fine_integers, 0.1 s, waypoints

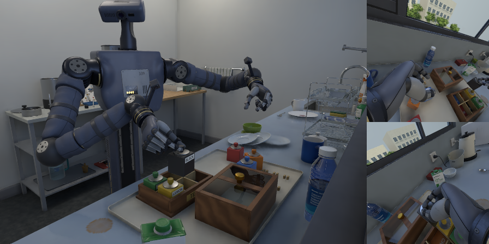R 579 -73 188, 63 57 -53, 68 -74 0, 6, tips 15 30 124, 16 58 125, 7 44 64, -10 42 56, -22 41 51. L 499 302 246, 17 -80 -58, -98 -21 0, 18, tips 15 -24 125, 15 -70 126, 6 -43 74, -10 -40 66, -21 -39 60. Base. Camera 1123 -412 431, -81 53 -26, 54 84 0
57922,-7284,18807,-23036,-9003,-12874,562,1549,3046,12413,1645,5828,12521,654,4388,6385,-986,4212,5639,-2161,4136,5117,49943,30163,24551,18423,-14896,9491,1799,1522,-2356,12476,1520,-6983,12564,644,-4328,7442,-978,-4030,6575,-2146,-3881,5963,0,0,0

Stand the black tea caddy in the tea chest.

49577,-5450,16807,-23708,-7924,-13154,0,1612,3948,12148,1778,4939,12196,653,4490,6309,-993,4233,5584,-2085,4068,5187,49954,30214,24619,18457,-14912,9468,1806,1537,-2365,12477,1507,-6951,12558,662,-4329,7353,-984,-4044,6543,-2090,-3890,5897,0,0,4
